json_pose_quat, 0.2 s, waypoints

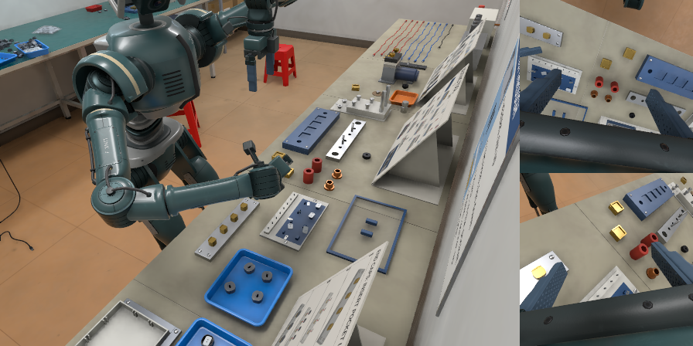R 436 -121 125, -26 79 -55, 57 59 58, 110. L 351 37 322, 0 0 -100, 0 100 0, 110. Base. Camera 740 -846 725, -33 73 -60, 92 40 -3
{"right": {"position": [0.436, -0.121, 0.125], "rotation": [0.255, -0.214, -0.854, -0.401], "gripper": 0.110}, "left": {"position": [0.351, 0.037, 0.322], "rotation": [0.000, -0.001, 1.000, 0.000], "gripper": 0.110}, "base": [0.000, 0.000, 0.000]}

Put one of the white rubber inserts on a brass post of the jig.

{"right": {"position": [0.447, -0.100, 0.110], "rotation": [0.221, -0.177, -0.903, -0.323]}, "base": [0.000, -0.001, 0.000]}
